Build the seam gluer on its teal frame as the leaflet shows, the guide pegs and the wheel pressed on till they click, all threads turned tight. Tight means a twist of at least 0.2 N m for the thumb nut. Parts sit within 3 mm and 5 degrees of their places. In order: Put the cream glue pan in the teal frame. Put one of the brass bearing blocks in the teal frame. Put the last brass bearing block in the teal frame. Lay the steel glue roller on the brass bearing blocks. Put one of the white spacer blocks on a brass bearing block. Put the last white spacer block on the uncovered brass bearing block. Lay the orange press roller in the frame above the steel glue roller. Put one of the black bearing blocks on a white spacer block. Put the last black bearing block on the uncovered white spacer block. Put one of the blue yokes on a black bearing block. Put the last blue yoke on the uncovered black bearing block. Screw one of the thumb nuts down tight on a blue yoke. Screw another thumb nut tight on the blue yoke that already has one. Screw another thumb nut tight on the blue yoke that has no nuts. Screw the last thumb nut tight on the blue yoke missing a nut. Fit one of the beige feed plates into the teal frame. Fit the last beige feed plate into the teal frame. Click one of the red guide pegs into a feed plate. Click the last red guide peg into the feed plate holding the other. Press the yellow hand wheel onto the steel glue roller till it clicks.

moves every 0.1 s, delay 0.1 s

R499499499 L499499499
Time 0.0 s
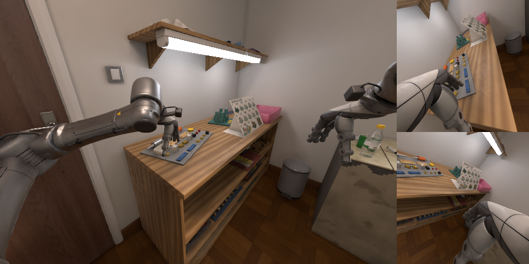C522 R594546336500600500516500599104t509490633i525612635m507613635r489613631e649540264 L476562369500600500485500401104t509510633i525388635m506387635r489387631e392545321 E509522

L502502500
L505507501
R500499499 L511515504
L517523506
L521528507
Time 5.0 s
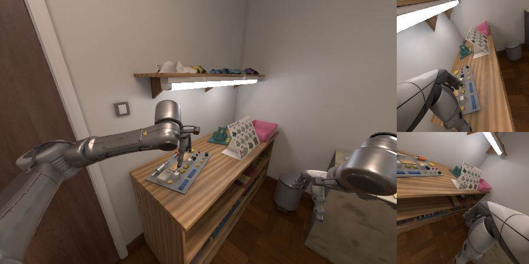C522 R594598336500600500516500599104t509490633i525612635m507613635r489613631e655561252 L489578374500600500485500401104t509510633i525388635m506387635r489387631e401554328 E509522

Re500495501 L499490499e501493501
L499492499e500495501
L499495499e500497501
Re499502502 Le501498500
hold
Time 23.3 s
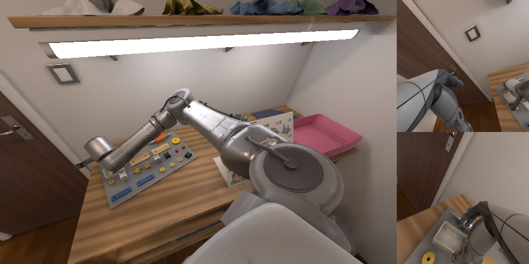C541 R393644352500600500439500579069t512508634i525594635m506594635r489544572e491564356 L376553305500600500570500428104t509510633i525388635m506387635r489387631e362537210 E456541

R497518496
R500514498500500501500
R502507500
R502502500
hold
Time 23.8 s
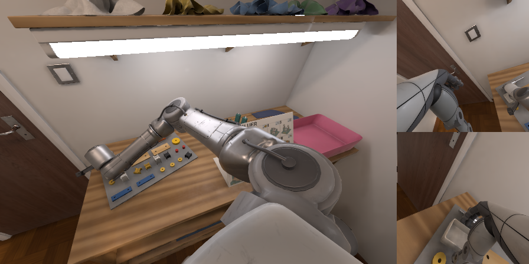C541 R391653350500600500439500579069t512508634i525594635m506594635r489544572e488570354 L376553305500600500570500428104t509510633i525388635m506387635r489387631e362537210 E456541

hold
Rt501503500i500496500m500497500
Rt501505500i500494500m500495500
hold
Rt501505500i500495500m500495500
Rt501504500i500495500m500495500
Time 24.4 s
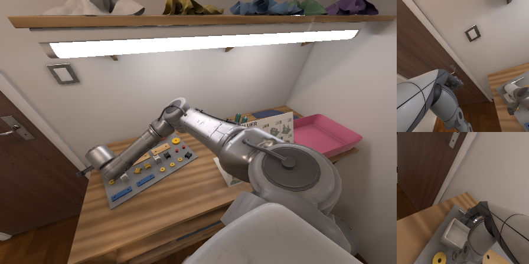C541 R391653350500600500439499579060t512513634i525588635m506589635r489544572e488570354 L376553305500600500570500428104t509510633i525388635m506387635r489387631e362537210 E456541

Rt501504500i500495500m500495500
Rt500499500i500501500m500499500
Rt500505500i500499500m500499500r500500499
Rt501512499i500496500m500496499r500500497
Rt501516498i499493499m500494498
Rt501514498i499493499m500493498r500500497
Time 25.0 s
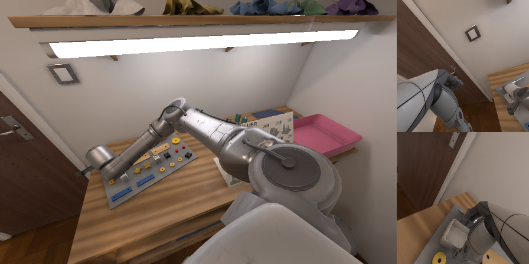C541 R391653350500600500439499579054t513515634i526586635m506586635r489544570e488570354 L376553305500600500570500428104t509510633i525388635m506387635r489387631e362537210 E456541

Rt501515498i499491499m500491498r500500497
Rt501514498r500500497
Rt501515498m500492499r500500497
Rt501515498r500501497
Rt501515498r500501497
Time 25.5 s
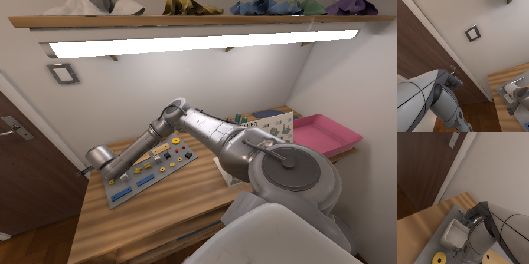C541 R391653350500600500439499579053t513516634i525585635m507585635r489544565e488570354 L376553305500600500570500428104t509510633i525388635m506387635r489387631e362537210 E456541

Rt501515498r500501497
R501494500t501515498r500501497
R502486501t501515498e500490502
R505476503t501515498r500501499e504482506
R510467506t501515498r500501499e509478510
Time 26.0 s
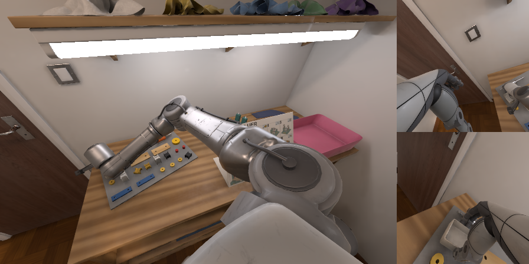C541 R392648351500600500439499579053t513515634i525585635m507585635r489546561e489566355 L376553305500600500570500428104t509510633i525388635m506387635r489387631e362537210 E456541

R517465513t501515498e517476514
R525471519t501515498
R530478524t501515498
R533485526t501515498
R534490527t500515498e533489514
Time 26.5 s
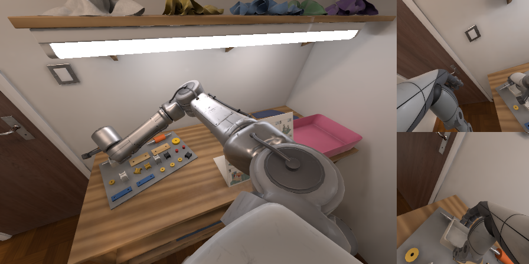C541 R404634361499600501439499579053t513515634i525585635m507585635r489546560e503556364 L376553305500600500570500428104t509510633i525388635m506387635r489387631e362537210 E456541

R535492528t500515498e532489512
R535492528t500515498e533491511
R535493528t500515498e533493510
R535494528t500515498e533493508
R535492528t500515498e533490507
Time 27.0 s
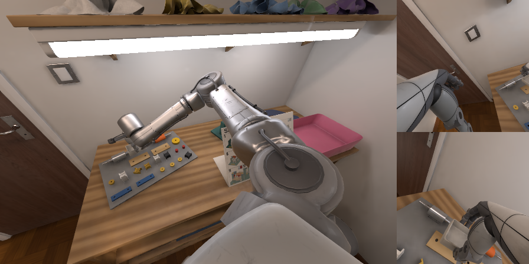C541 R422630376499600500439499579053t513515634i525585635m507585635r489546560e522550369 L376552305500600500570500428104t509510633i525388635m506387635r489387631e362537210 E456541

R536493527t500515498e533489505
R536494527t500515498
R534493528t500515498
R534493527t500515498
R534493527t500515498
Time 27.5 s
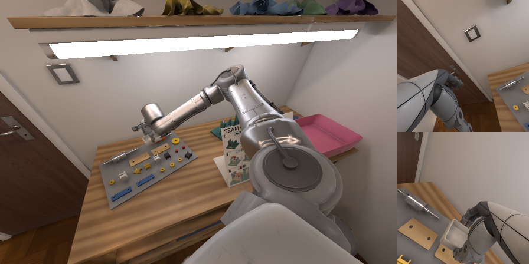C541 R438629389499600500439499579053t513515634i525585635m507585635r489546560e537547371 L376553305500600500570500428104t509510633i525388635m506387635r489387631e361537210 E456541

R534492527t500515498e526488498
R535493527t500515498
R535492527t500515498
R535493527t500515498
R534493527t500515498
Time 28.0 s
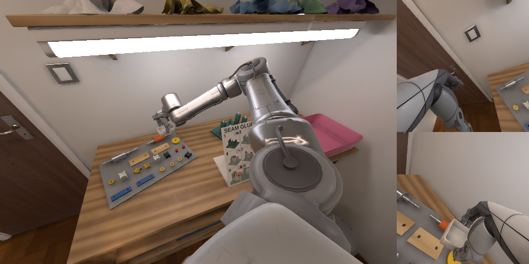C541 R457624405499600500439499579053t513515634i525585635m507585635r489546560e556540369 L376553305500600500570500428104t509510633i525388635m506387635r489387631e361537210 E456541

R529494523t500515498
R523494517t500515498
R514496510t500515498e503494499
Rt500515498e499495500
Rt500515498i500493499
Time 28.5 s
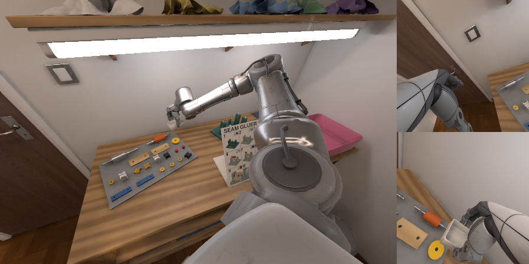C541 R467623414499600500439499579053t513515634i525585635m507585635r489546560e562538367 L376553305500600500570500428104t509510633i525388635m506387635r489387631e361537210 E456541

R500499498t500515498
Rt500515498
Rt500515498
R500499498500499500500t500515498
R499498498t500515498
R499498498t500515498
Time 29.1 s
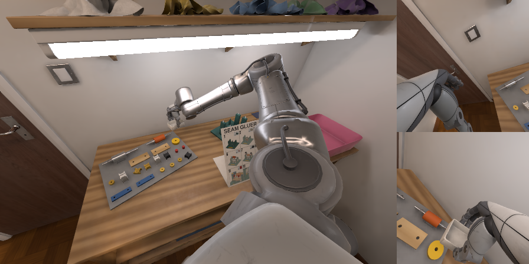C541 R467623414500600500438500579053t513515634i526585635m507585635r489546560e562538367 L376553305500600500570500428104t509510633i525388635m506387635r489387631e361537210 E456541

Rt500515498
Rt500515498
Rt500515498
Rt500515498
Rt500515498e501510501
Rt500515498e503517501
Rt500515498e504523501
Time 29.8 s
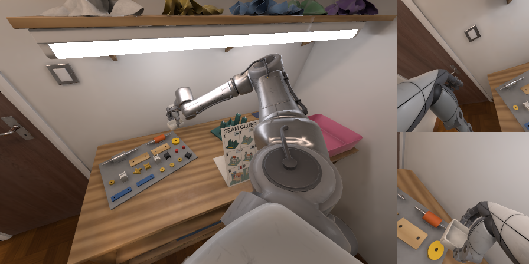C541 R467623414500600500438500579053t513515634i526585635m507585635r489546560e563539367 L376553305500600500570500428104t509510633i525388635m506387635r489387631e361537210 E456541

Rt500515498e505522500
Rt500515498e504523500
Rt500515498e502522500
Rt500515498
Rt500515498
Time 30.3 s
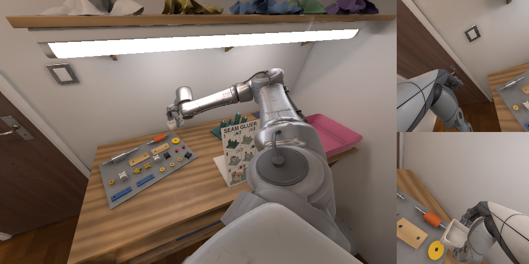C541 R467623414500600500438500579053t513515634i526585635m507585635r489546560e566550367 L376553305500600500570500428104t509510633i525388635m506387635r489387631e361537210 E456541

Rt500515498
Rt501515498
Rt501515498
R503498500t501515498
R509497504t501515498
R517497510t501515498
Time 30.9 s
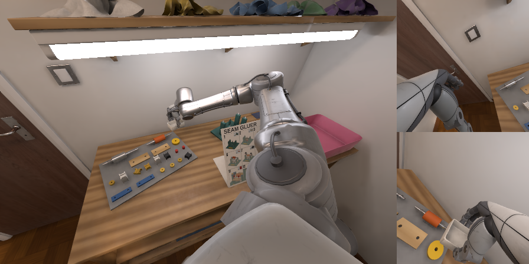C541 R468624414500600500438500579053t513515634i526585635m507585635r489546560e567551367 L376554305500600500570500428104t509510633i525388635m506387635r489387631e361538210 E456541

R525496517t501515498
R532495521t501515498
R536494523t501515498
R537494524t501515498
R536494523t501515498
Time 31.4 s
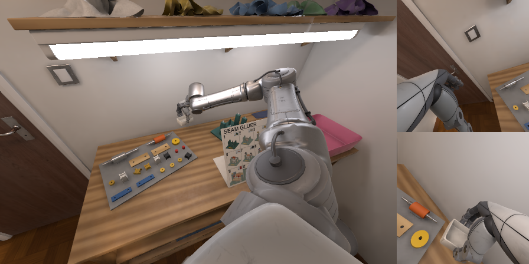C541 R482622425500600500438500579053t513515634i526585635m507585635r489546560e574547364 L376554305500600500570500428104t509510633i525388635m506387635r489387631e361538210 E456541

R537494522t501515498
R538494521t501515498
R539494518t501515498
R541494515t501515498
R542494512t501515498
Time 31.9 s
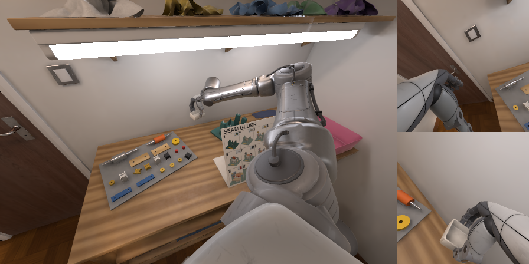C541 R502620436499600500438500579053t513515634i526585635m507585635r489546560e582542360 L376554305500600500570500428104t509510633i525388635m506387635r489387631e361538210 E456541

R543494508t501515498
R540494505t501515498 L500499498
R532495502t501515498
R522496500t501515498
R510497499500500499500t501515498
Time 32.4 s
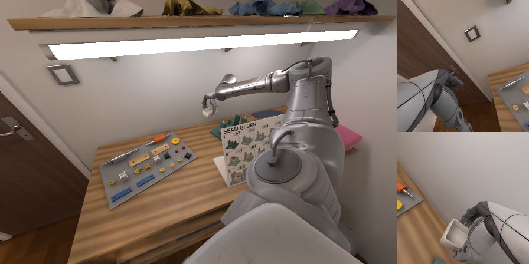C541 R522618440499600500438499579053t513515634i526585635m507585635r489546560e590536355 L376554305500600500570500428104t509510633i525388635m506387635r489387631e361538210 E456541

Rt501515498
Rt501515498
Rt501515498
Rt501515498
Rt501515498
Rt501515498e501511501
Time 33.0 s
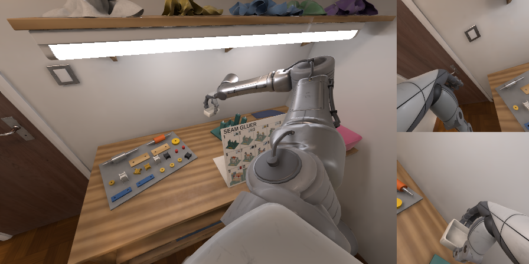C541 R523618440500600500438500579053t513515634i526585635m507585635r489546560e591536355 L376554305500600500570500428104t509510633i525388635m506387635r489387631e361538210 E456541

Rt501515498e503515500
Rt501515498e503516500
Rt501515498e503516500
Rt501515498e503518500
Rt501515498e503520500
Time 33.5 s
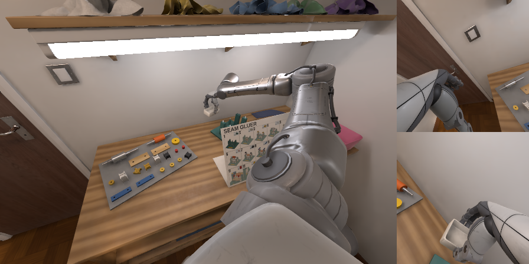C541 R523617440500600500438500579053t513515634i526585635m507585635r489546560e593543354 L376553305500600500570500428104t509510633i525388635m506387635r489387631e361537210 E456541

Rt501515498e502518500
Rt501515498
Rt501515498
Rt501515498
hold
hold
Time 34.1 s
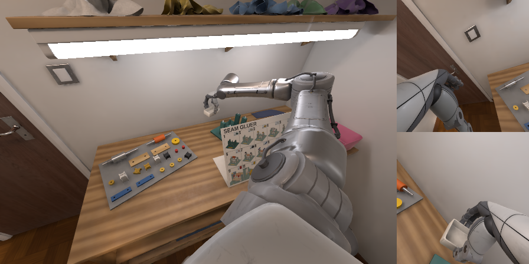C541 R523617440500600500438500579053t513515634i526585635m507585635r489546560e594547353 L376553305500600500570500428104t509510633i525388635m506387635r489387631e361537210 E456541

R501491498
R504483498
R515477495
R528479492
R540489489
R547503488
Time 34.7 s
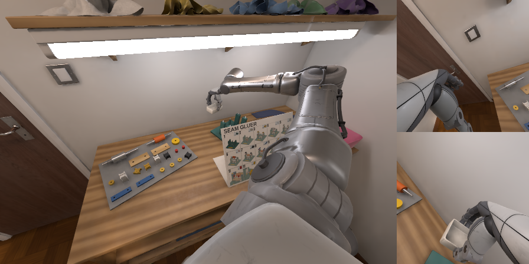C541 R531609439500600501438500579053t513516634i526585635m507585635r489546560e600536348 L376553305500600500570500428104t509510633i525388635m506387635r489387631e361537210 E456541

R549515488
R546523489
R540531490
R535537490
R527542492
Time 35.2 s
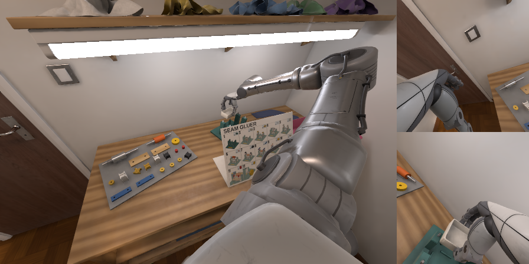C541 R554621434500600500438500579053t513516634i526585635m507585635r489546560e604530343 L376553305500600500570500428104t509510633i525388635m506387635r489387631e361537210 E456541

R520546494
R511547496
R506543497
R502532498
R501521498
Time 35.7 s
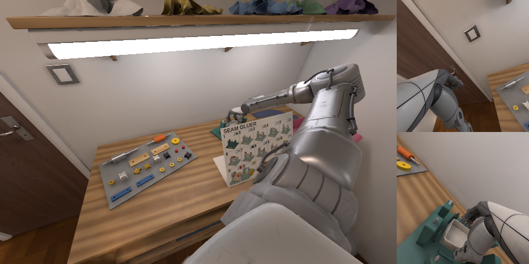C541 R562644432500600500438500579053t513516634i526585635m507585635r489546560e604543346 L376553305500600500570500428104t509510633i525388635m506387635r489387631e361537210 E456541

R500509499
R500502499
hold
hold
hold
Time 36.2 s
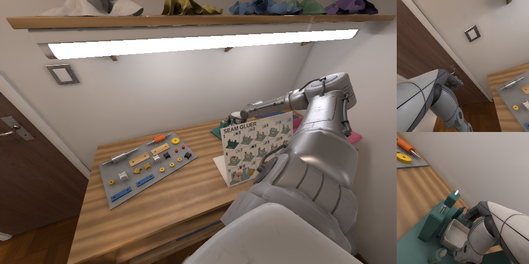C541 R562648432500600500438500579053t513516634i526585635m507585635r489546560e604546346 L376553305500600500570500428104t509510633i525388635m506387635r489387631e361537210 E456541

R498499498
R496501497
R496502497
R498503498
R500503499
R500503499
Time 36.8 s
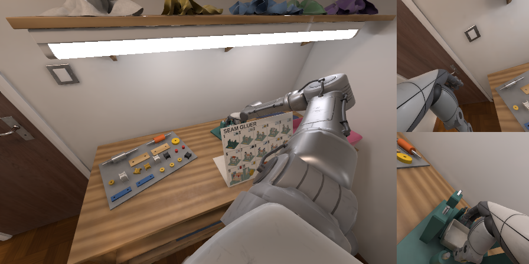C541 R560650432500600500438500579053t513516634i526585635m507585635r489546560e603547347 L376553305500600500570500428104t509510633i525388635m506387635r489387631e361537210 E456541

R500502498
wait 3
Rt501508499i499496500m500496499
Rt500499500i500499500m500499500
Ri500501500m500501500
hold
Rt500499500i500501500m500501500
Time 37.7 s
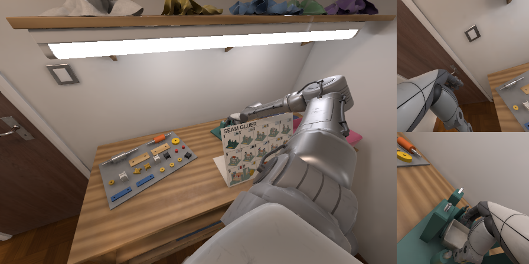C541 R561651432500600500438500579057t512513634i526586635m507587635r489546560e603548347 L376553305500600500570500428104t509510633i525388635m506387635r489387631e361537210 E456541

Ri500502500m500502500
Rt499496500i500504500m500504500
Rt500497500
Rt500499500i500503500r500498505
hold
Rr500499507
Rr500499506
